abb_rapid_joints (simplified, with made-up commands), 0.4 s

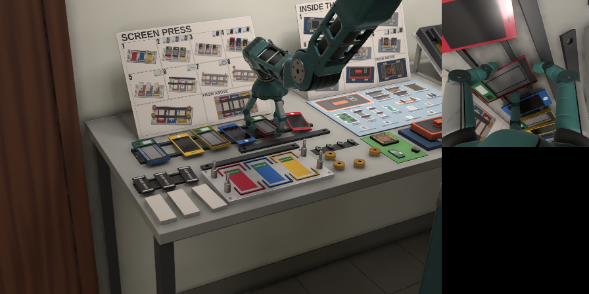R joints 40 30 57 -35 -69 -117, 420 -362 883, -3 2 -100, 11 99 2, 70, tips 0 -44 153, 37 22 152, -38 22 152. Torso joints 802. Base. Camera -89 1045 1596, 38 -80 -46, -90 -43 1
MoveAbsJ [39.9,30.3,57.5,-35.1,-69.3,-116.9], v10, fine, tool0;
g_MoveTo 70.3;
Set_thumb [0.0,-43.7,152.5];
Set_index [37.4,21.6,152.4];
Set_middle [-37.6,21.7,152.5];
Set_torso [802.2];
Set_base [0.0,0.0,0.0];

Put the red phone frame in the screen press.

g_MoveTo 48.5;
Set_thumb [0.0,-29.6,149.2];
Set_index [19.1,11.3,147.3];
Set_middle [-18.9,10.7,147.2];
Set_base [-0.1,0.0,0.0];
